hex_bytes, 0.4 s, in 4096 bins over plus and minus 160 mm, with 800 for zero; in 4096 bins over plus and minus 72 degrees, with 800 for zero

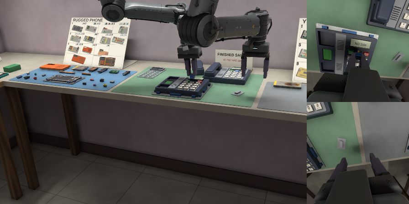R 374 394 1213, 0 100 0, 91 0 -42, 71. L 146 422 1366, 10 99 5, 90 -7 -42, 17. Base. Camera 494, -2 38 93, 100 6 0

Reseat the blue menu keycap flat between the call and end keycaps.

8008008008008008003E97EB8298B7800800800DD1800800800
